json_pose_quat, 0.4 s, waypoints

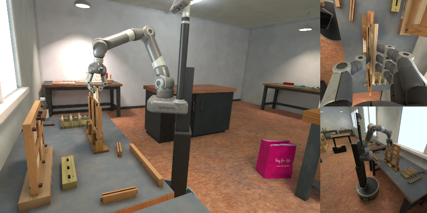R 494 225 384, 10 7 -99, 83 54 13, 9, tips 0 -19 175, 30 13 178, 0 14 178, -30 14 177. Base. Camera -32 1397 567, 8 -97 -22, -99 -9 5
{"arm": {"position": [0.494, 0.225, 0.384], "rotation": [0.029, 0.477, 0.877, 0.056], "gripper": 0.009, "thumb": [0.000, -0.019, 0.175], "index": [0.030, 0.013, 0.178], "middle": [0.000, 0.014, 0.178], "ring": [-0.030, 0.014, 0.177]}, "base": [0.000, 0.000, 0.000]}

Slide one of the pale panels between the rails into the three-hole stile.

{"arm": {"position": [0.493, 0.227, 0.230], "gripper": 0.000, "thumb": [0.000, 0.001, 0.166], "index": [0.030, 0.003, 0.174], "middle": [0.000, 0.005, 0.174], "ring": [-0.030, 0.005, 0.174]}}
